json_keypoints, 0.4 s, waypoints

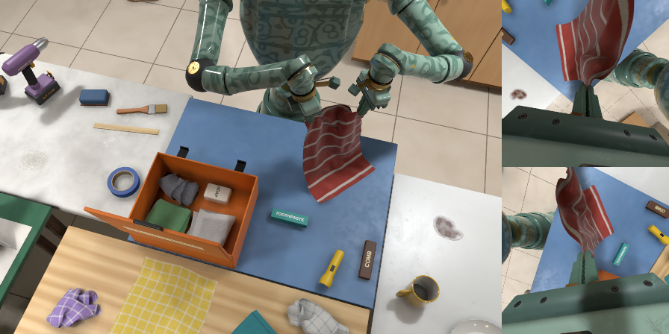R 407 25 307, -3 22 -98, 92 38 5, 2. L 354 186 278, 5 -13 -99, -94 -33 0, 2. Base. Camera 1149 -86 1368, -47 -4 -88, -5 100 -2
{"right": {"points": [411.0, -0.6, 424.5, 397.2, 21.0, 306.8, 417.4, 29.4, 308.0]}, "left": {"points": [347.9, 202.5, 396.3, 343.1, 182.8, 277.5, 364.2, 190.2, 277.5]}, "base": [0.0, 0.0, 0.000]}

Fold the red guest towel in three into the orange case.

{"right": {"points": [386.5, 13.0, 456.3, 374.8, 33.4, 338.2, 394.4, 37.5, 338.7]}, "left": {"points": [353.5, 221.9, 427.3, 346.0, 203.3, 308.5, 367.3, 207.0, 308.5]}, "base": [0.2, -0.1, 0.000]}
